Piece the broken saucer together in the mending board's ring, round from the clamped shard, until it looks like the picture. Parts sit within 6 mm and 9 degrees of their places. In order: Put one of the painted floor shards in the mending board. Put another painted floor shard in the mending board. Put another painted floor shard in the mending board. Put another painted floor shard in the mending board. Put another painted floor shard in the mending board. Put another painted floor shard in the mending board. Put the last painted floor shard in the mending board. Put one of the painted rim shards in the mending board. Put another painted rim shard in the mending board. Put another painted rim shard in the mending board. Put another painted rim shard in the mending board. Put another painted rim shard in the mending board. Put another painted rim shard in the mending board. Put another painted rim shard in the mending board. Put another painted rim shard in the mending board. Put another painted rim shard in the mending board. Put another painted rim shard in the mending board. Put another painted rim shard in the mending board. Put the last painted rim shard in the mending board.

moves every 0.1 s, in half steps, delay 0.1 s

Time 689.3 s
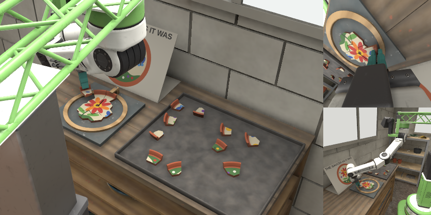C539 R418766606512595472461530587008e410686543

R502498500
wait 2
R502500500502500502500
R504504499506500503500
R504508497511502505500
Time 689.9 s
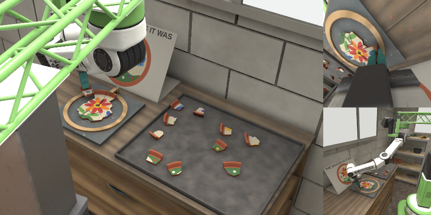C539 R419766606511596474461529587008e410686542

R504510497513502504500
R506510497511500505500
R506508499508500503500
R504508499506500501500
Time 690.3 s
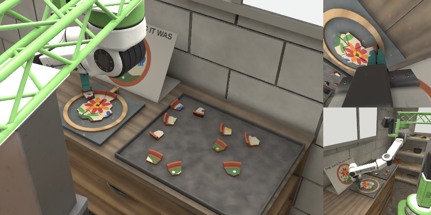C539 R420768605508598482460520590008e407688537

R502510500
R504510497
R508508497
R506506499496500499500
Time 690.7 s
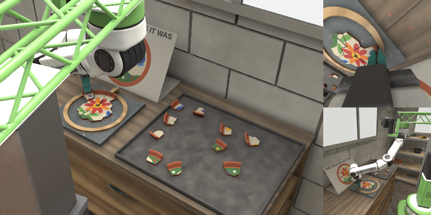C539 R420771605507598484460518590008e407689536

R502506502489500495500
R498508502485500494500
R498508500485500494500
R500506500489500495500
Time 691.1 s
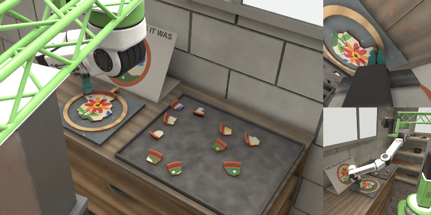C539 R421772605511596476461527588008e411689540

R502504500
hold
hold
R500500500
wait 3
R500500500500500500510
